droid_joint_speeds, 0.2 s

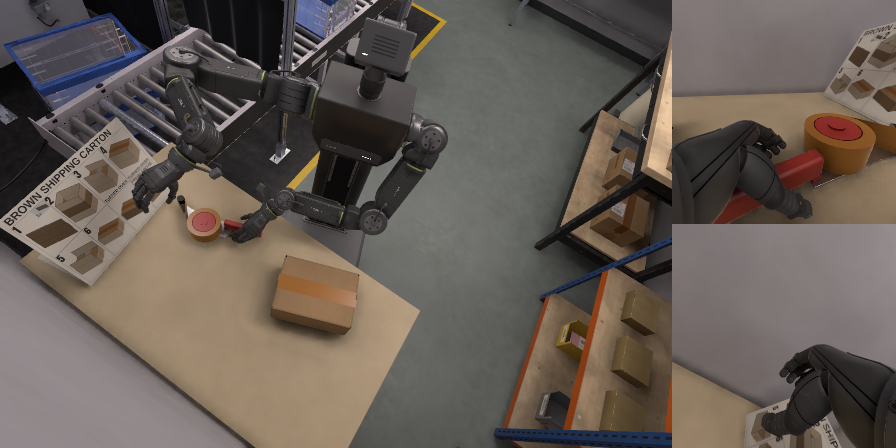R joints 129 81 -115 122 46 -80 74, 511 -422 1142, 31 -20 -93, 78 -50 37, 48, tips 12 9 104, 18 70 105, 4 70 105, -11 71 102, -23 72 92. L joints 36 -9 -89 83 -11 -55 111, 357 -296 816, 0 -66 -75, -99 10 -9, 68, tips 13 1 105, 17 -80 106, 3 -79 105, -11 -80 102, -23 -79 90. Torso joints 727. Base. Camera 898 -32 1972, -50 4 -87, -23 96 18

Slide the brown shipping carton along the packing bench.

[0.00, 0.00, 0.00, 0.00, 0.01, 0.00, -0.01, 0.40, 0.000, 0.000, 0.000, 0.000, 0.000, 0.000, 0.000, 0.000, 0.000, 0.000, 0.000, 0.000, 0.000, 0.000, 0.000, 0.15, 0.02, 0.09, 0.35, 0.22, -0.32, -0.14, 0.00, 0.000, 0.027, -0.009, 0.000, -0.024, -0.009, 0.000, -0.027, 0.000, 0.000, -0.027, 0.000, 0.005, -0.006, 0.000, -0.003, 0.000, 0.000, 0.00]
